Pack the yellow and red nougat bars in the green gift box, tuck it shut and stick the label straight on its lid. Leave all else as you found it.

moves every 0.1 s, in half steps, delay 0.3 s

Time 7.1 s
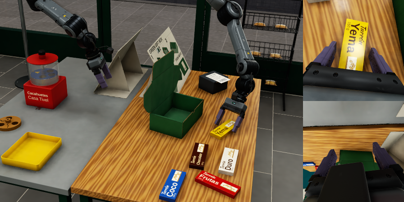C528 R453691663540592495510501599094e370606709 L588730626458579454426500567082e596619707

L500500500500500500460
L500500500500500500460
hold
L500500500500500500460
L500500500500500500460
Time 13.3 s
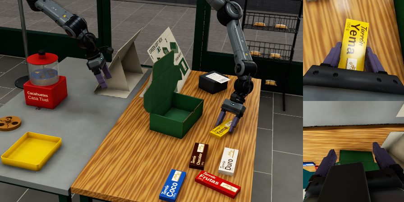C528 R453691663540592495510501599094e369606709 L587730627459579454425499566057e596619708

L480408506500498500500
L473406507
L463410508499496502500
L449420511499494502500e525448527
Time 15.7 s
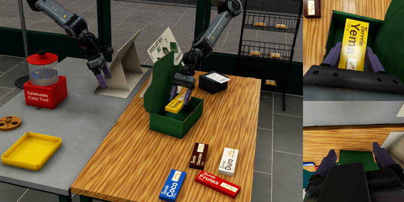C528 R453691663540592495510501599094e369606709 L534708641471579446412500547057e601619733

L502552501
L501538503
L502528501
L501514498
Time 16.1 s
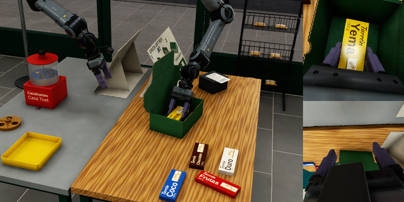C528 R453691663540592495510501599094e369606709 L534724642471578445412500547057e592628733

L500504500500500500521
hold
hold
hold
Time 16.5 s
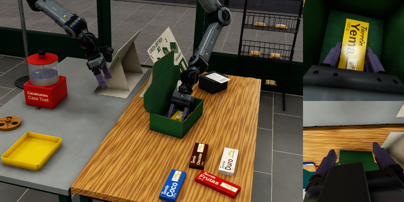C528 R453691663540592495510501599094e370606709 L534730642471579445412500547057e589631732

hold
hold
hold
hold
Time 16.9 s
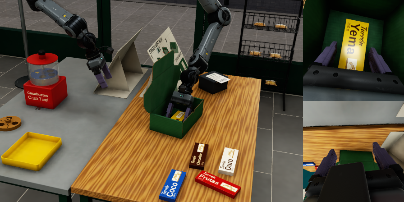C528 R453691663540592495510501599094e369606709 L534730642471579445412500547078e589631732

L500464500
L500426500
L504406498e544458508
L502402492500498500504e542458504
L506412466497494501500e530470490
L515428437495488504500e514486478
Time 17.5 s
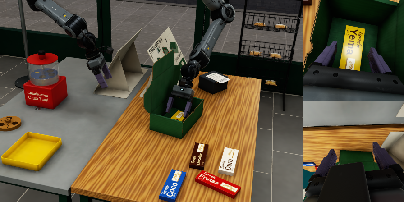C528 R453691663540592495510501599094e369606709 L534719642471579445412500547078e593627733

L522442415492486505500e500500469
L525454405492484502500e489508465
L526460403492482502500e484514462
L526460403491482504500e482514461
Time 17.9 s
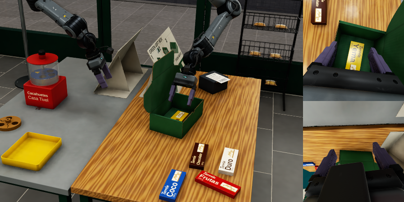C528 R453691663540592495510501599094e369606709 L536701632473577441409500542082e600620731

L528458405491482504500e479514457
L526460408492484502500e478514456
L521466419493486503500
L517472438493488503500
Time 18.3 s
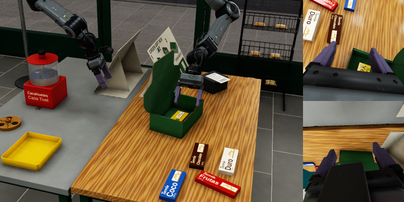C528 R453691663540592495510501599094e370606709 L542691611480572433404500529082e597623723

L510484469
L502496492
hold
hold
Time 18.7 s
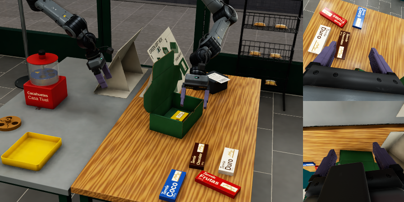C528 R453691663540592495510501599094e369606709 L547685595485568428402500520082e593625714

L511506505500490500500
L523512512502478501500
L532516517502472501500
L536518517502468501500
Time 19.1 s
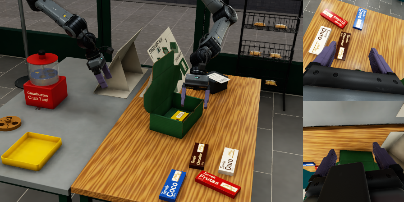C528 R453691663540592495510501599094e369606709 L547684595486568428402500519082e592625713

L539518517503464502500
L540518520502464504500e483518520
L541518521501464503500e483518520
L540520522502464501500
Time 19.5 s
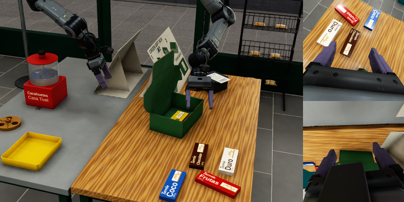C528 R453691663540592495510501600094e369606709 L555688599502569428400499496082e591627717

L539520521502464501500
L539520521503464502500
L539520521503464502500
L538518523502464501500
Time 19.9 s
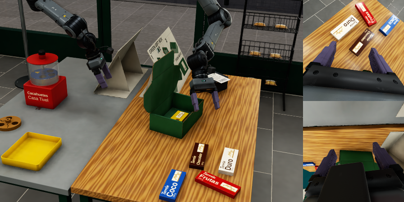C528 R453691663540592495510501600094e369606709 L563692603520571432405497469082e588631721

L538518523502464501500
L539518521502464501500
L539518521503464502500
L538518523503464502500
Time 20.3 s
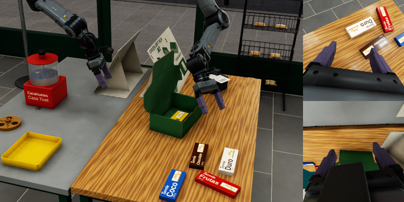C528 R453691663540592495510501599094e369606709 L572697608536572441417496444082e585633721

L536520525502466501500e484510488
L535518524502466501500
L536518525503464502500
L538518523503464502500
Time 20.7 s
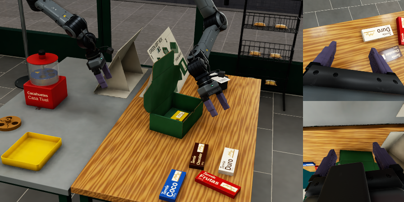C528 R453691663540592495510501599094e369606709 L580701613549574454435496424082e583634719

L536520525503464502500
L534520525503464502500
L535518524502464501500
L535518524502464501500
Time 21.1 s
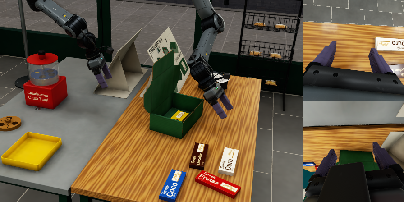C528 R453691663540592495510501599094e369606709 L589706619559576473462497408082e578637716

L535518524503466502500
L534518525503466502500
L532516524502466501500
L527516521502468501500
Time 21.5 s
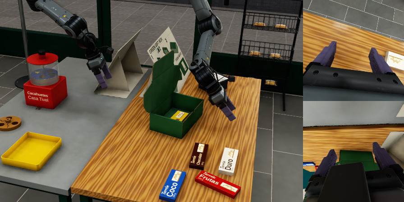C528 R453691663540592495510501599094e369606709 L596709624563577489485498401082e575637713

L520512517502476501500
L514508511502484501500
L507504507502492501500
hold
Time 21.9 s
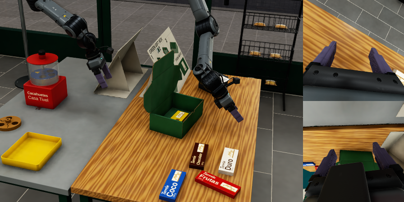C528 R453691663540592495510501599094e369606709 L603713629563578506510499400082e571638708

L500500500
hold
B500501499
B500507491
B500518477
B501531461
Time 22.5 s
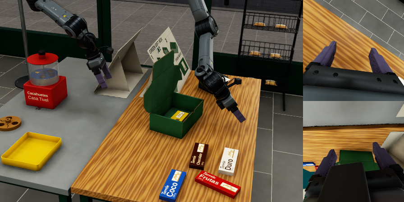C528 R453691663540592495510501599094e370606709 L604714630562578509515500401082e570638706

B502542448
B503550438
B503554433
B503553433
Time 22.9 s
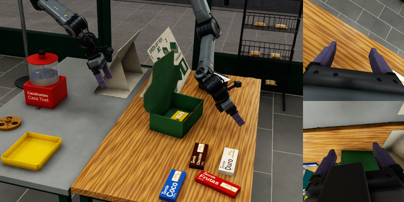C528 R453691663539592493517501599094e373606715 L602714621562578505508500400082e574638698

B503549438
B502542446
B502533458
B501521473
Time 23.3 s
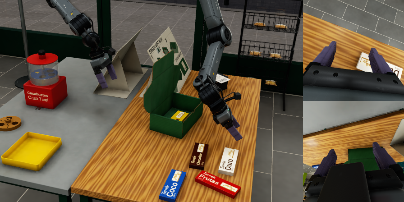C528 R457691661537592485536501593094e388606728 L594714590562578493488500401082e581638672

B500509488
B497507490
B493515478
B489528461
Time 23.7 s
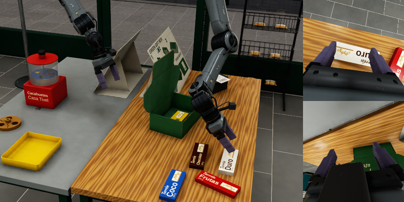C528 R459691659535592480548501588094e399606735 L585714570561578485475500403082e583638654

B486540448
B484547438
B482551433
B482550433
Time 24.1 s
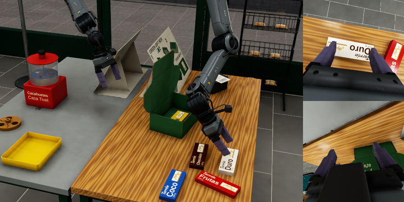C528 R459691662533592478554501584094e406606741 L580714565559578480468500405082e584638648

B484546438
B487539447
B489530460
B493519475
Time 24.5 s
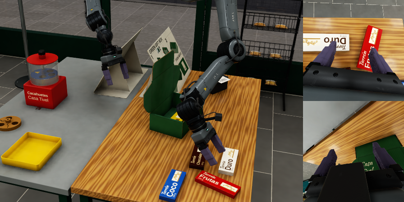C528 R468691666529592472569501572094e430606755 L566714547554578469450500413082e586638628

B498507490
hold
hold
hold
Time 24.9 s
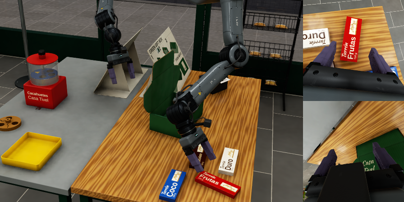C528 R473691668525592468578501562094e447606761 L555714537550578462440500420082e585638615

hold
hold
hold
hold
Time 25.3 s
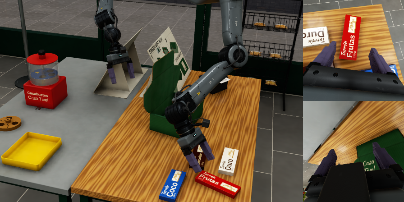C528 R472691668525592468578501562094e447606761 L554714538550578462439500420082e585638615

L504504498
L523526489
L542548481500498500500
L550558479500496500500
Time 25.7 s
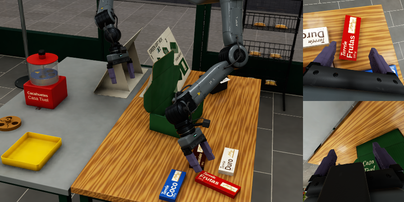C528 R472691668525592468578501562094e447606761 L554714538550578462439500420082e585638615

L547556477
L536546480
L524534484
L510518492
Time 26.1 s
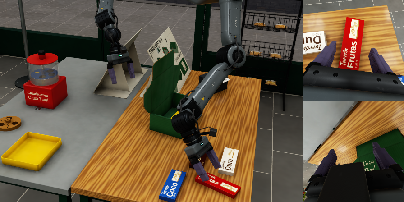C528 R472691668525592468578501562094e447606761 L562723534551578463441500419082e582639616

hold
L500500500
L500500500500500500460
L500500500500500500460
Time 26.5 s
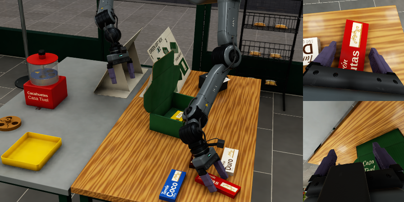C528 R472691668525592468578501562094e447606761 L568731531550578463441500419082e578638615

L500500500500500500460
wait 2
L502500501500500500460
L502500501500500500460
L500500500500500500490
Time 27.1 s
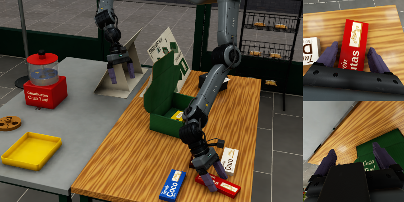C528 R472691668525592468578501562094e447606761 L568731531550578463441500419067e578638615

L500500500500500500490
L500500500500500500490
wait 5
L500470500
L499438502
L499420509500504500500
L494416522500510500500
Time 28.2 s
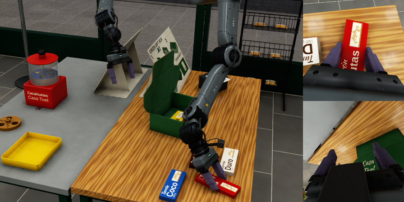C528 R472691668525592468578501562094e447606761 L568730531550578463441500419057e578638615

L491416534500512500500
L488416542500514500500
L487416544501518498500
L487418544501516498500
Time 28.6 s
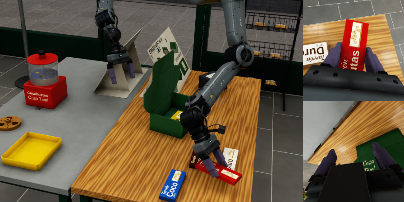C528 R472691668525592468578501562094e447606761 L567715533548578461438500422057e593638617

L490430536500514500500
L491446527500510500500
L495470516
L498490503500502500500
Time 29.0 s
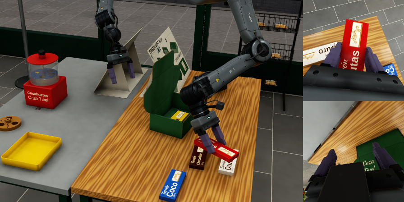C528 R472691668525592468578501562094e447606761 L564696543543578455429500430057e610632617

hold
hold
hold
R500490500e500490500 L500490500e495486492
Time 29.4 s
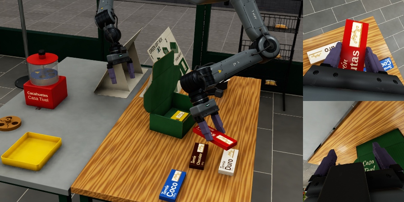C528 R472691668525592468578501562094e447606761 L563689547541578453425500434057e615629615

R500472500e500472500 L500472500e495470492
R498460499e500460500 L498458499e499458495
R498456499e500458500 L498454499e501456498
R500460500e500460500 L500460500e500458500
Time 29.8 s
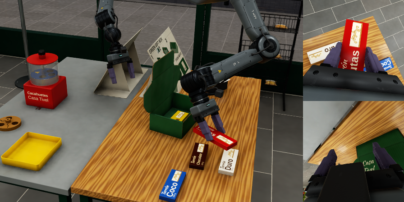C528 R472690669525592468578500562094e447605761 L563688547541578453425500434057e615628615

R500474500e501470498 L500474500e499470502
L500490500
hold
R503498499
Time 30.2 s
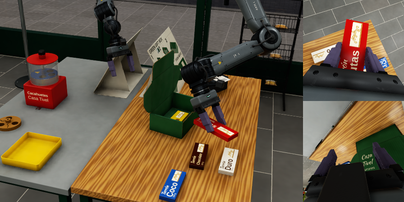C528 R472681668525592468578501562094e447596761 L563679547541578453425500434057e615619614

hold
hold
L491504534500512500500
L478508571498526499500
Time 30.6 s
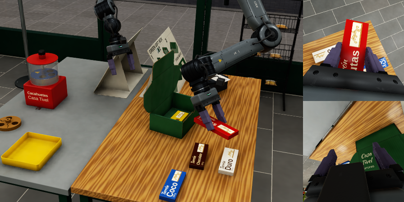C528 R472680668525592468578501562094e447595761 L563678547541578453425500434057e615618615

L474514592498534499500
L472514595501538498500
L469514601503538499500
L468514602502538501500
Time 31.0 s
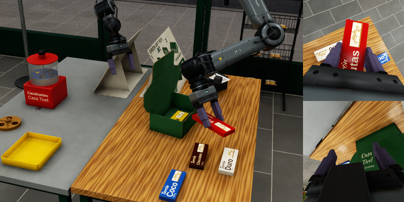C528 R472680668525592468578501562094e447595761 L561679554536578449419499441057e619615614

L470514599502536501500
L471514593500534500500e455448428
L474512589500532500500e446458439
L477510584503530499500
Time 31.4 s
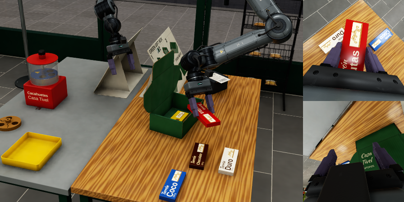C528 R472680668525592468578501562094e447595761 L554682576521578441406500467057e622603603

L478512585503530499500
L476516593503532499500e422512478
L471516597500536500500e413530493
L470522603500536500500e403544506
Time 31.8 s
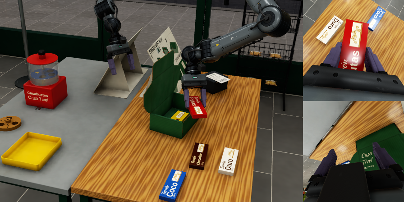C528 R472680668525592468578501562094e447594761 L548685596505578437400500491057e610594589

L468528602500538500500
L470542599500536500500
L472552591500534500500
L475552579499528497500
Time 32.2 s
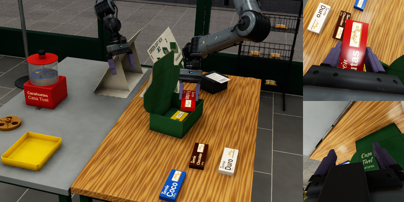C528 R472680668525592468578501562094e447595761 L543689617489578438402500518057e590599586

L480544560501522498500
L491524534500512500500
L495506509500504500500
hold
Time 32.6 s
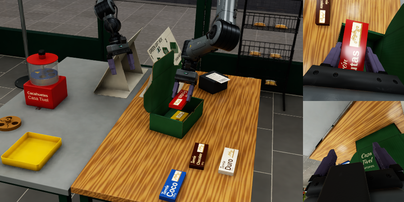C528 R472680668525592468578501562094e447595761 L536700639473578443410501544057e565612597

hold
L496528502
L492556505
L492570505
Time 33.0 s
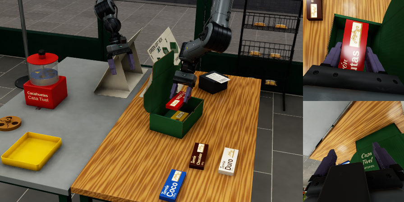C528 R472680668525592468578501562094e447595761 L535703641471578445412501547057e563612598

L496570502
R500500500 L500558500
L500542500
L500530500
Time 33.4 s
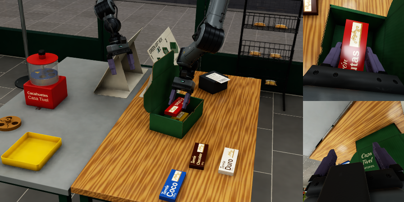C528 R472680668525592468578501562094e447595761 L534713642471578444412501547057e556615604

L500522500
L502512501
L502504501500500500521
L500500500
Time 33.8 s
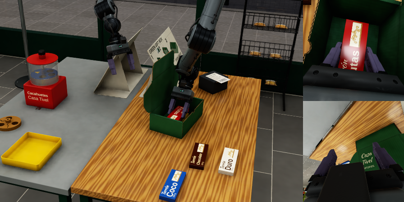C528 R472680668525592468578501562094e447595761 L534724642471578444412500547057e551618610

hold
hold
hold
hold
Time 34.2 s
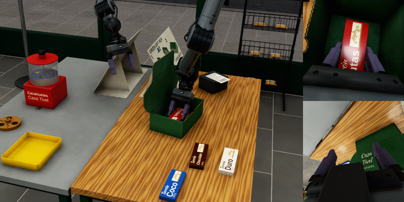C528 R472680668525592468578501562094e447595761 L534725642471578445412500547057e550618611

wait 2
R500494496501508498460 L500464500
R504486490501516494460 L500428500
R505480484504524490460 L501410494502500501500
R504474482505532489460 L503406488503500499462
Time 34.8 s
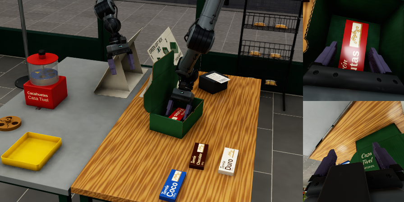C528 R472680668525592468578501562094e447595761 L534725642471578444412500547078e550618611

R506468478506538487460 L504412467508498498500
R507464476505544484460 L509422447516496496500
R506460471506548483460 L509426435521494496500
R508458472506550483460 L510430434522494495500
